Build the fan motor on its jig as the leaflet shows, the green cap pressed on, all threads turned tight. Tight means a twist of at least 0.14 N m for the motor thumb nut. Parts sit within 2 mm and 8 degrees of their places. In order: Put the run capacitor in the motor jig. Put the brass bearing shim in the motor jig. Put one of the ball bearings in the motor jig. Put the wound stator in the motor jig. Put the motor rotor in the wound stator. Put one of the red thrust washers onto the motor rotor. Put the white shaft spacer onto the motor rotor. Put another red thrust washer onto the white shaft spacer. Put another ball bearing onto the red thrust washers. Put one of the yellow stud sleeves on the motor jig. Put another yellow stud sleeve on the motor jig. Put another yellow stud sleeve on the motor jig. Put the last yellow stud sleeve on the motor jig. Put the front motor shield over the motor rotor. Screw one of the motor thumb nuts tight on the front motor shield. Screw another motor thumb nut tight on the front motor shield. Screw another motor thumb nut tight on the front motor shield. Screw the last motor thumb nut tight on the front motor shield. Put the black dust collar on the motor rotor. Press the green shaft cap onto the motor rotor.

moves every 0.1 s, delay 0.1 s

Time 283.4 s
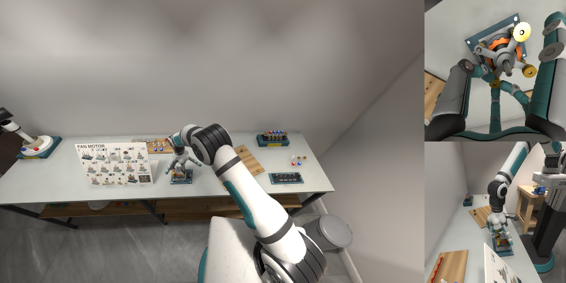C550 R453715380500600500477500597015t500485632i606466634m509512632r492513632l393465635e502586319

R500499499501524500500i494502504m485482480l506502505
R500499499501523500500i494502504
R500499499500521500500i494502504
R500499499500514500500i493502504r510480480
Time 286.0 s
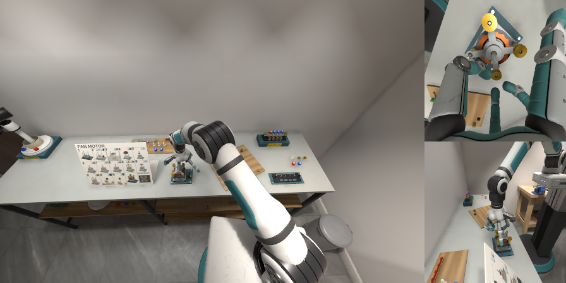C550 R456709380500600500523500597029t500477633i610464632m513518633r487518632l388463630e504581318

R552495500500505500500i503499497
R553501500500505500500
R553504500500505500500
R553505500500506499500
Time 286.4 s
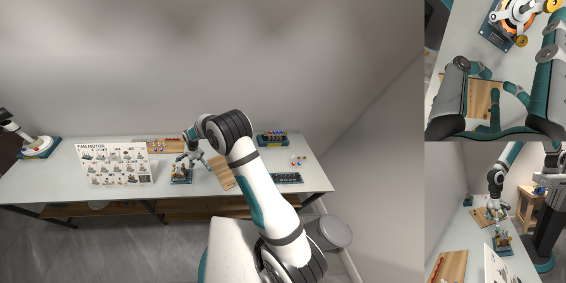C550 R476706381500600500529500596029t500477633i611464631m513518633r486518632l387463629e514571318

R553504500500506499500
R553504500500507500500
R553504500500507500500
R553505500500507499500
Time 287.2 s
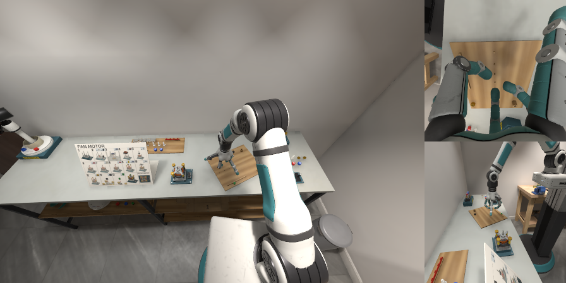C550 R522711382500600500548500588030t500477633i611464630m513518633r486518632l387463629e536566323

R553505500500507499500
R553504500500507500500
R553504500500507500500
R553505500500507499500
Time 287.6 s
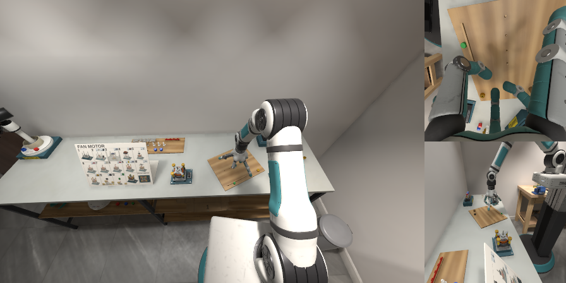C550 R544713383500600500557500582030t500477633i611464630m513518633r486518632l387463629e548566325

R552505500500506499500
R552506500500505500500
R551512500500505500500
R547519500501504499500
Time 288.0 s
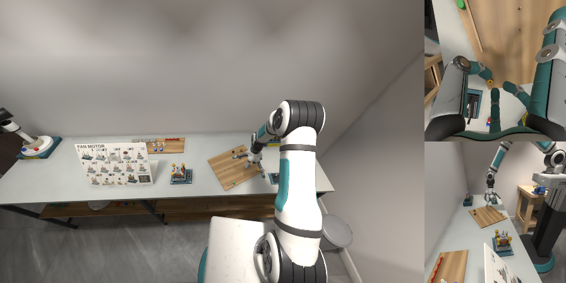C550 R570717384499600499565501576030t500477633i611464630m513518633r486518632l387463629e563571327

R535526500501503499500
R522530499
R510526499
R503517499
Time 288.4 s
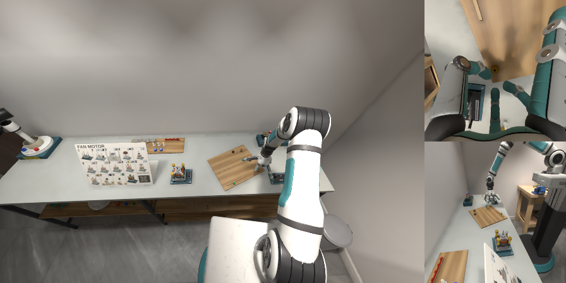C550 R582727384500600500568500574030t500477633i611464630m513518633r486518632l387463629e569578330

R500507499
hold
hold
hold
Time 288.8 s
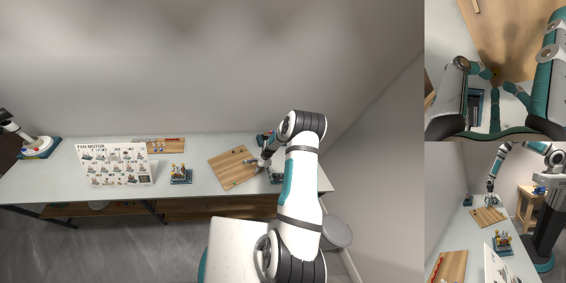C550 R583732384500600500568500574030t500477633i611464630m513518633r486518632l387463629e570582332

hold
hold
R499499499
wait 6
R499508499
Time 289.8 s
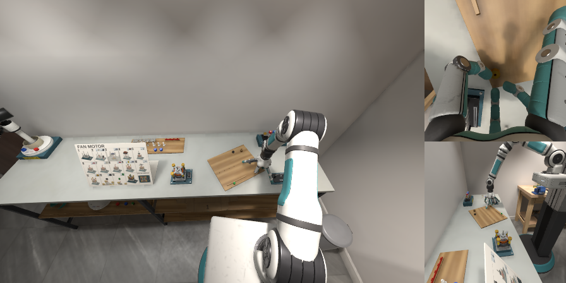C550 R583732384500600500568500574030t500477633i611464630m513518633r486518632l387463629e570582332

R498516498
R498515498
R499509499
hold
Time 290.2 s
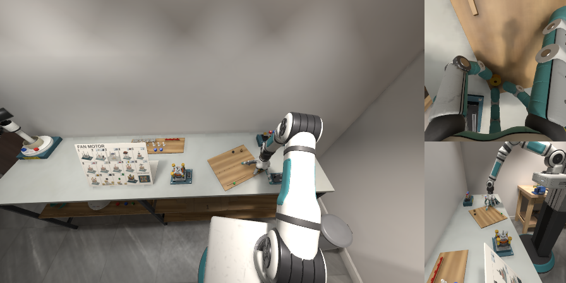C550 R582737383500600500568500574030t500477633i611464630m513518633r486518632l387463629e570586334

R501500499
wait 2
Rt500502500i501500499m499499500r501499500
R500500499t500505500m497496500r503496500
Rt500505500
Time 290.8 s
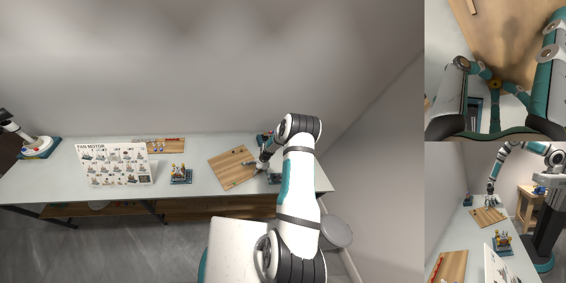C550 R582738384500600500568500574029t500478633i611464631m513518633r486518632l387463629e570586334

Rt500505500i502499498m497496500r503496500
Rt500505500m497496500r503496500
Rt500505500m497496500r503496500
Rt500501499m499499499r501499499
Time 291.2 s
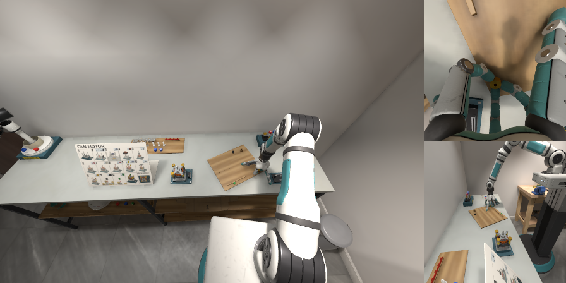C550 R582738384500600500568500574018t500484633i611464631m510514633r490514633l387463629e570587334

Rt500503497i499500500m498497497r502498497l503501503
R501499499t500506494i496501503m497496495r503496495l506502505
R501496499i493502506m496495495
R500490499t500507495i494502505m496495496r504495497l506502505
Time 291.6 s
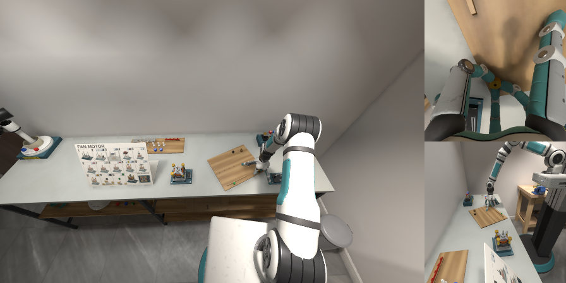C550 R582738383500600500568500574016t500484632i607465635m510513632r490513632l391464632e570587334

R496484499t500506496i496502503l506502505
R482480497500502500500i497501502l506502505
R467479494499503501500l506502504
R456482493500504500500l506502504
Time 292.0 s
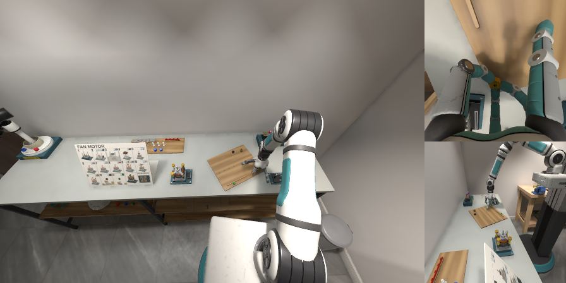C550 R577731383500600500569500573016t500485632i599468641m509513632r490513632l397467638e568581332

R451486492500506500500i502499499r503495496l506502504
R449488492500507500500l507502504
R449488492500507501500m497495497l507502504
R449489492500507501500
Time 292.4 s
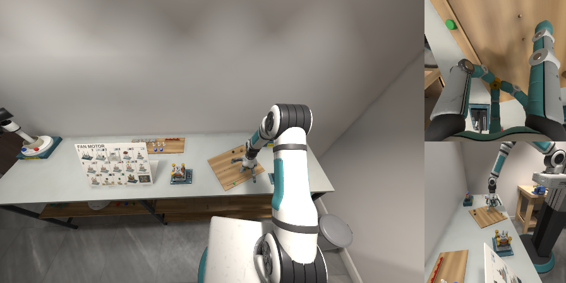C550 R555725380501600500575500566016t500485632i599468641m509513632r490513632l405469642e555574330

R450489492500507501500l505502502
R450489492500508500500
R450488491500509500500
R450488491500509501500
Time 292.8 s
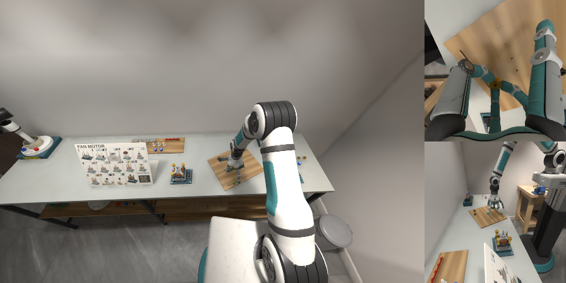C550 R530720376501600500583499555016t500485632i600467640m509513632r490513632l411471645e539569326

R450488492500508501500
R450488492500508501500
R450489492500509501500
R450489492500509501500
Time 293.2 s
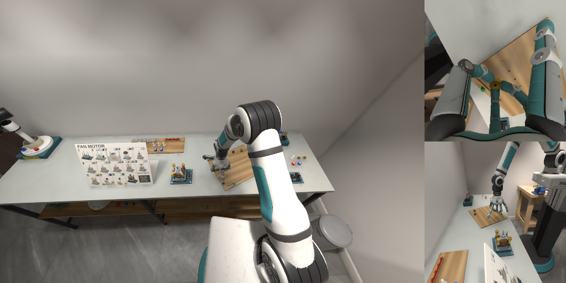C550 R511716373500600500589500546016t500485632i600467640m509513632r490513632l411471645e530567322

R450488492500508500500
R450488493500508500500
R451488492500508501500
R451488492500508501500
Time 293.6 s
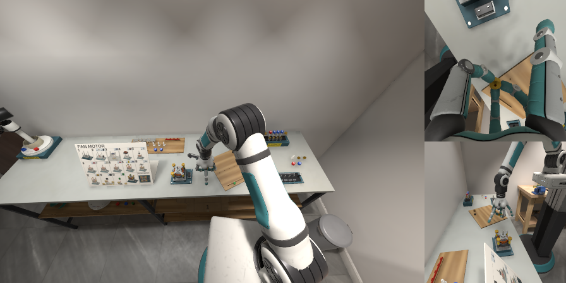C550 R489712370501600500594499534016t500485632i600467640m509513632r490513632l411471645e519566317

R450488492500507501500
R450489491500506501500
R451490491500505500500
R456494492500504500500
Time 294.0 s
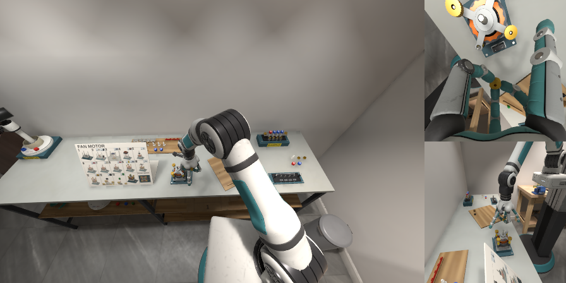C550 R467707367500600500597500524016t500485632i600467640m509513632r490513632l411471645e510568313

R464500494500503501500
R480507497500502501500
R494511498t500506497i499501500m497494496r504495496
R500507499
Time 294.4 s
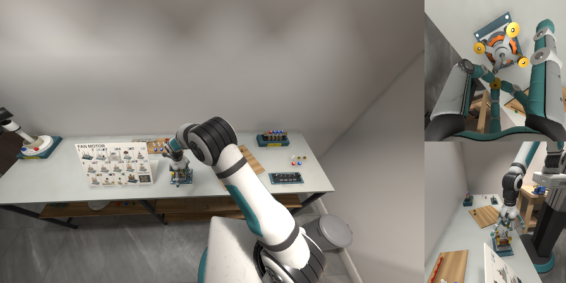C550 R454709365500600500598500520016t500484632i599467640m509513632r490513632l411471645e502574311

R501501499i498501501
Ri495502503
hold
hold
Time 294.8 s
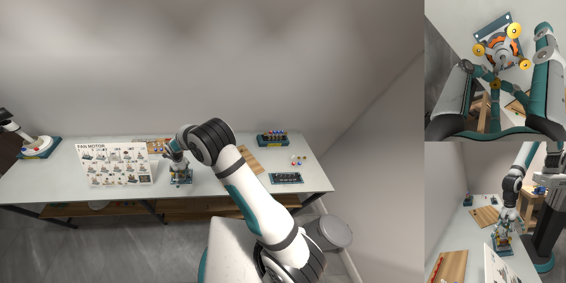C550 R454710365500600500598500520016t500484633i596469642m510513632r491513632l411471645e502574311

Rt500506495i497501502r503495496
hold
R502499499
hold
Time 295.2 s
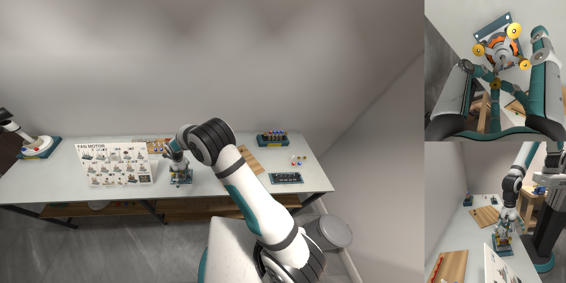C550 R454710365500600500598500520016t500484632i593470644m510513632r491513632l411471645e502574311

Ri501500499
hold
hold
Ri498500500
hold
Ri497501501r503495497
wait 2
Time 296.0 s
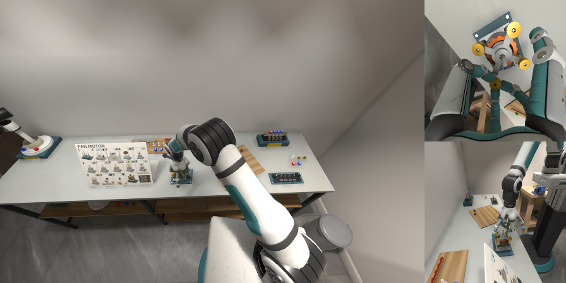C550 R454710365500600500598500520016t500484632i590471644m510513632r490513632l411471645e502574311

R501501499
R501504499
R501505499
R501505499
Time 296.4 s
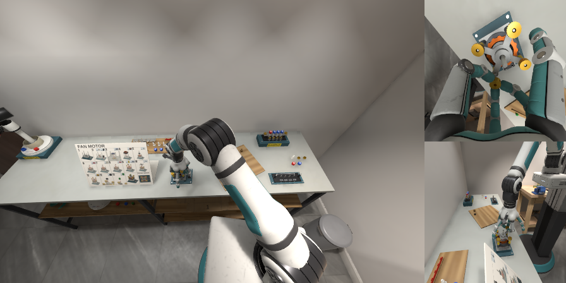C550 R454711365500600500598500520016t500484632i590471644m510513632r490513632l411471645e501575312

R501504498
R501504498
R501504499
R501505499
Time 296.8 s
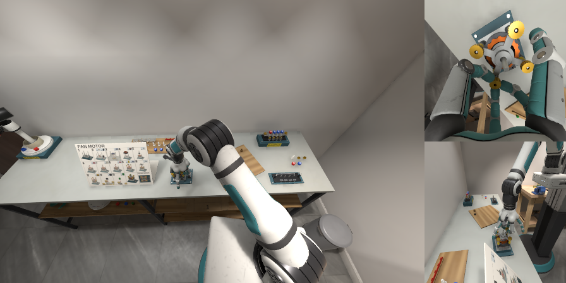C550 R454714365500600500598500520016t500484632i590471644m510513632r490513632l411471645e501576312

R501503499
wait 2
R501498499t500505497m498496497r502496497
R501497499t500502499m499499499r501499499
Rt500499500m500501500r500501500
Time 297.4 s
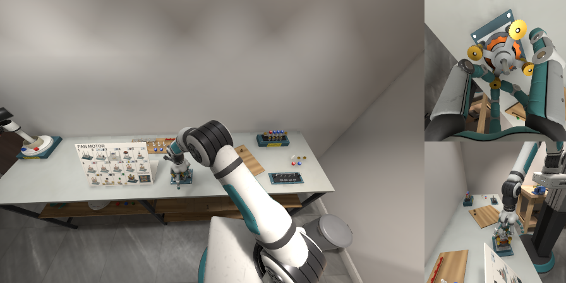C550 R454715365500600500598500520016t500484632i590471644m510513632r490513632l411471645e500577313

R501498499
Rt500499499m501500499r500501499
Rt500499499m501500499r499501499
Rt500497499i501499499m502502499r498502499l498499499
R501498499500497500500t500496500m502503500r498502500
R501498499500485500500t500497500i505498497l495498497
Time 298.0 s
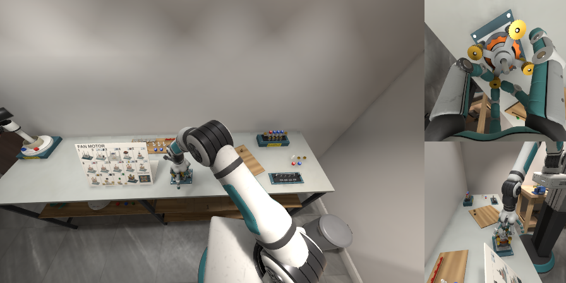C550 R454715365500600500598500520021t500482632i590471644m511514632r489515632l411471645e501577313

R501498499500471500500i511497494l489496494
R501499498500464500500i517495490l487496492
R502499497500462500500i511494493l485495491
R509499496500462500500i508494493l491497494
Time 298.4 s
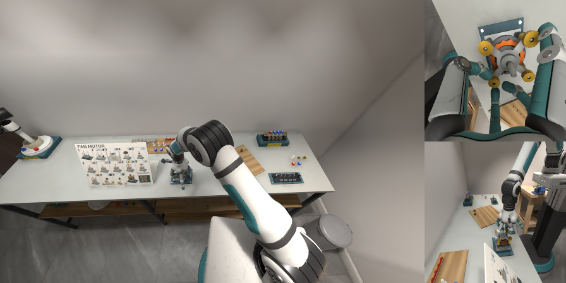C550 R454715365500600500585500553026t500479632i602469638m513517632r488517632l401468640e501577313

R516498497500465500500i505497495l493498494
R518498502500479500500i505498496l495499496
R515497508500493500500
R505498508500501500500i502500498l497499497
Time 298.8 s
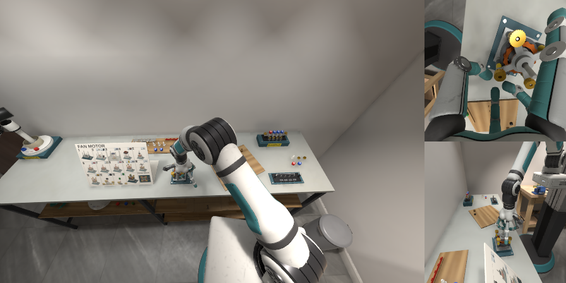C550 R459714365500600500551500586026t500479632i610464631m513517632r488517632l391465632e503575313

R496499504500505500500
R493499497500514500500l500500499
R494498495501522500500t500500501l496499496
R493498496501526500500l496499496
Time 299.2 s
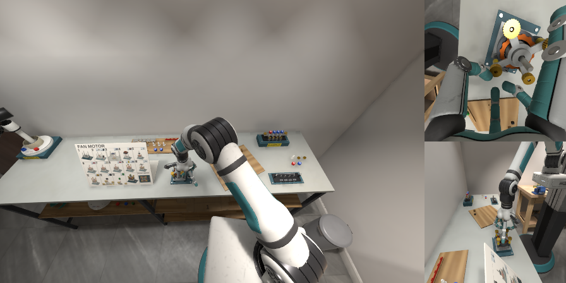C550 R460715366500600499559500581025t500480631i612464630m513517632r488517632l391465633e503576314

R491498498501527501500
R491498502501527501500l496498496
R493498506501527500500t500498502i499500501l496498496
R498499508500528500500i500500501
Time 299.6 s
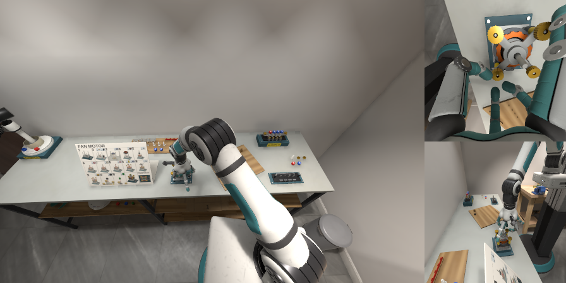C550 R457714365500600500585500553027t500477633i613463629m513517632r488517632l390465632e502576314

R500499506500526500500t500502499
R498499505500517500500t500504499
R495499501500504500500t500505498
R498498491500480500500t500504498
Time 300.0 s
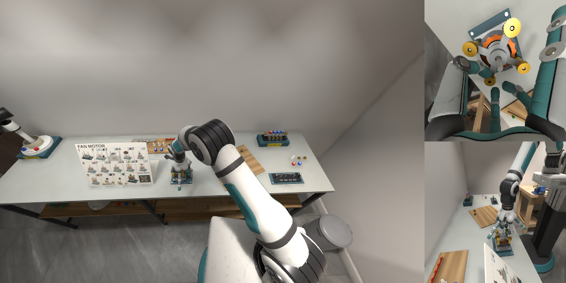C550 R455714367500600500598500522026t500478634i613463629m513517632r488517632l388463630e501578314

R505498482500459501500t500501499
R514499491500452501500t500500499
R520499507500453500500t500499500
R515499512500465500500
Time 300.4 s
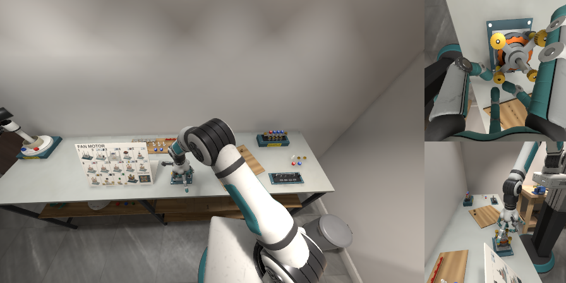C550 R458714365500600500570500571025t500480632i613463629m513517632r488517632l388463630e503575314

R502499508
R495499501500504500500
R494499495500518500500
R493498495501525500500
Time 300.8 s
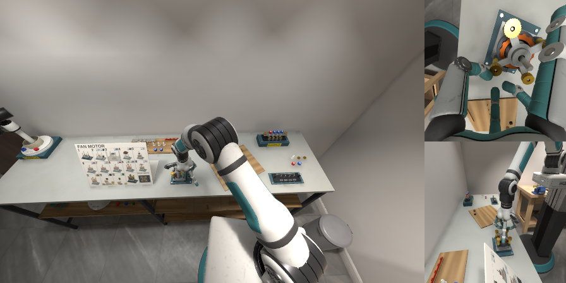C550 R460714367500600499558501581025t500480632i613463629m513517632r488517632l388463630e503576314

R492498497501527500500
R492498501501527500500
R492498504501527501500t500499501i501500499
R494499507501528501500
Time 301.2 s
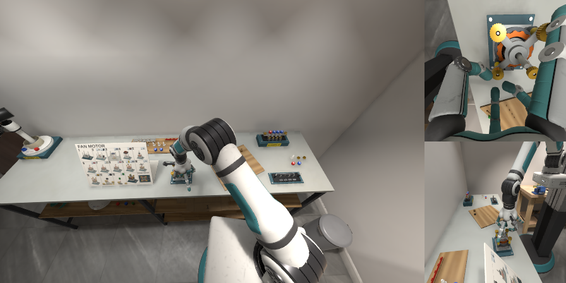C550 R458714365501600499582500558026t500478633i613463629m513517632r488517632l388463630e502576314

R499500507500528500500i500500499
R500498506500522500500t500503499i499500500
R496498504500512500500i499500500
R496499497500493500500t500504498i501500500
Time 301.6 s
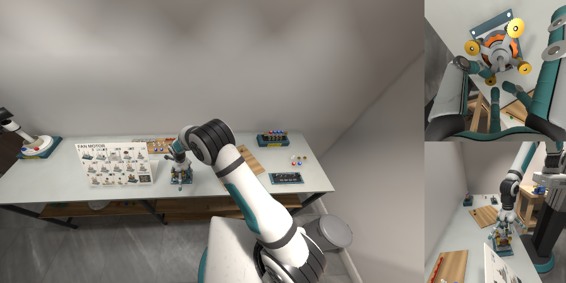C550 R456714367500600500597500525028t500476634i612464629m513517632r488517632l388463630e502577314

R501499485500469500500i500500501
R509498485501454500500t500500499i501500500
R517498499501452500500i499500501
R519499511500457500500
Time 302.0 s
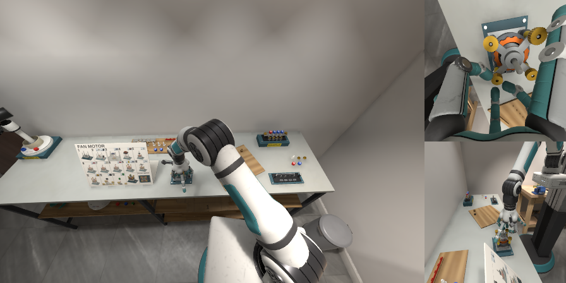C550 R456714363500600500581500558025t500480632i613463629m513517632r488517632l388463630e502575312

R510500511499475500500
R497499505500495500500
R493499498500512500500
R494498495501520500500t500499501
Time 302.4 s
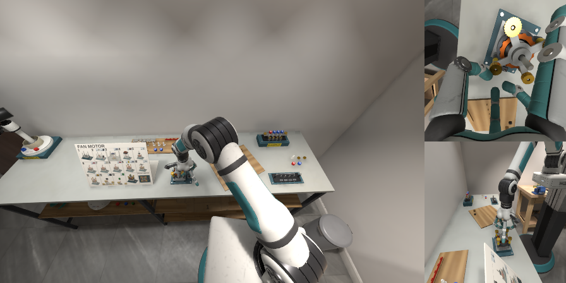C550 R460715367500600499553500585025t500480632i613463629m513517632r488517632l388463630e503576314

R495498497501515501500
R496498500501507501500t500499502
hold
Rt500499502
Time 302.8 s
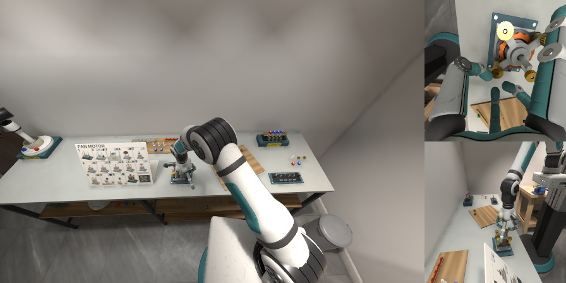C550 R459714366500600500569500573025t500480632i613463629m513517632r488517632l388463630e502575314

Rt500498502
R497499502500504500500
R495499501500514500500
R493499501501523500500
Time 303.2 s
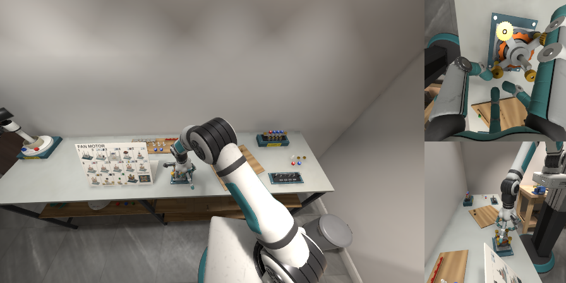C550 R459714366500600499570500572025t500479632i613463629m513517632r488517632l388463630e502576314

R492499503501527501500
R493499507501528501500i499501501
R498500507500528500500i500501500
R500499505500524500500t500502499
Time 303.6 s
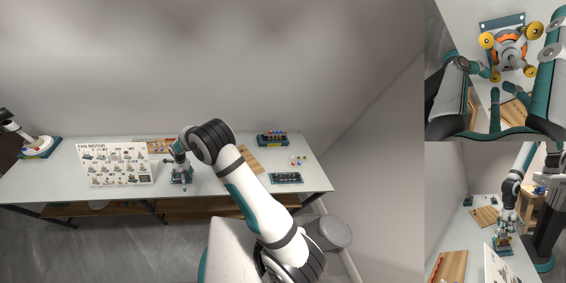C550 R456714366500600500590500543028t500476635i612463629m513517632r488517632l388463630e502576314

R497498504500515500500t500503498i501500499
R495498500500500500500t500504498
R499499489501476500500
R507499483501457500500
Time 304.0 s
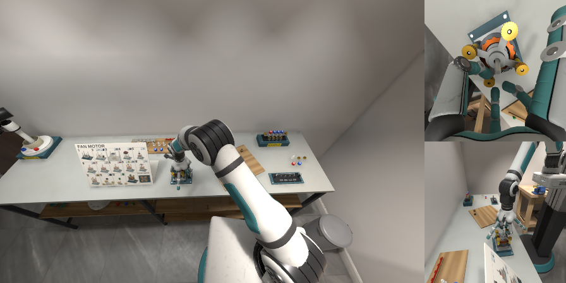C550 R455714367500600499597500524026t500478633i613464629m513517632r488517632l388463630e501578314

R515498493500451500500
R519499509500453500500
R513500512500469500500
R500499507500490500500
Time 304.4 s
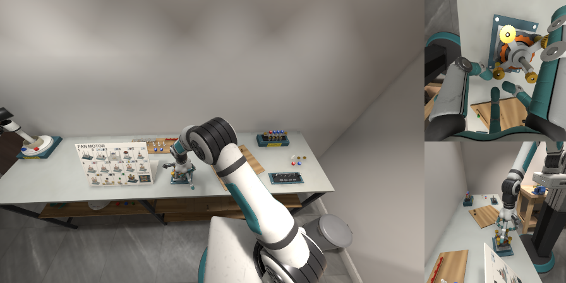C550 R460714366500600500561500580025t500479633i613464629m513517632r488517632l388463630e503575314

R494499500500508500500
R494498495500520500500t500499500
R493497495501526500500
R492498497501527500500
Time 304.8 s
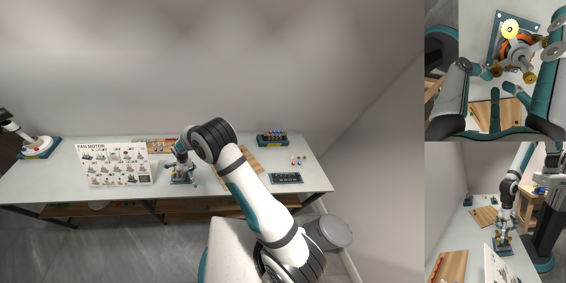C550 R459715366500600499563500577025t500480632i613464629m513517632r488517632l388463630e502576314

R491498501501527501500
R492498505501528501500
R496499507500528500500
R500499506500527500500
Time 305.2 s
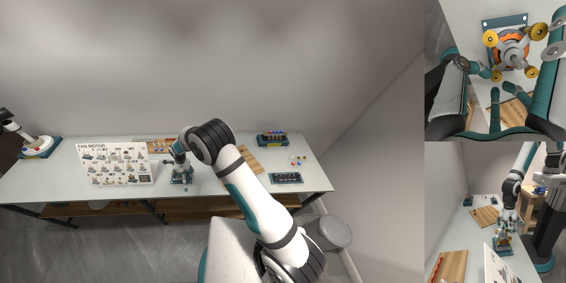C550 R457714366500600500588500547027t500476634i613463629m513517632r488517632l388463630e502576314

R499498505500520500500t500503498
R495499504500510500500t500504498
R497499495500488500500t500504498
R503499483501464501500t500501499
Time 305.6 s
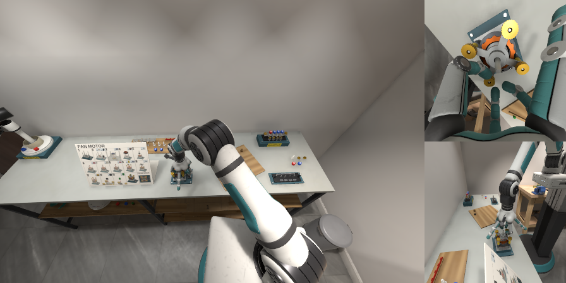C550 R455714368500600499598500521026t500478633i613464629m513517632r488517632l388463630e501578314

R511498487501453501500
R518499501500452500500t500500501
R518499512500459500500t500500501
R507499510500479500500
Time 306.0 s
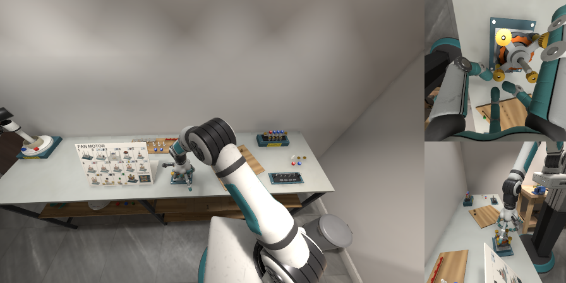C550 R459714365500600500567500574025t500479632i613464629m513517632r488517632l388463630e503575313

R496499504500499500500
R493499496500514500500
R493498494500524500500t500499500
R493498496501527500500
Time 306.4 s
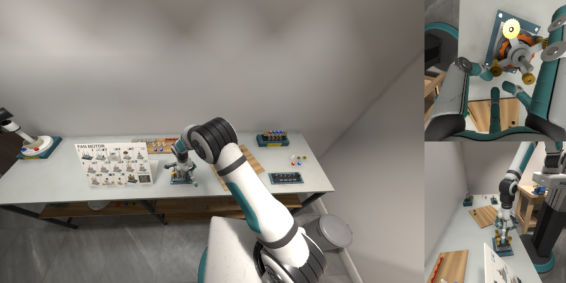C550 R459715366500600499559500580025t500480632i613464629m513517632r488517632l388463630e503576314

R492498500501527500500t500498501
R492498503501527501500t500498501
R493498507501528501500
R498499507500528500500
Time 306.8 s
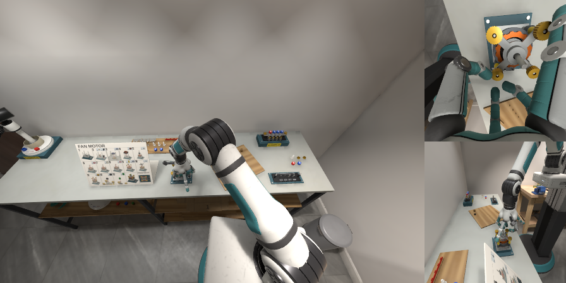C550 R457714365500600500585500552027t500477633i613463629m513517632r488517632l388463630e502576314

R500499506500525500500t500503499
R497499504500515500500
R495499500500500500500t500504498
R499498489500476500500
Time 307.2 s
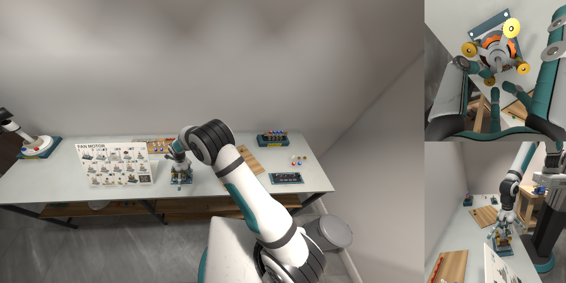C550 R456715367500600500598500522027t500477634i613464629m513517632r488517632l388463630e502577314

R507498483500457500500
R515499493500451500500
R519499508500453501500
R513499512500469501500
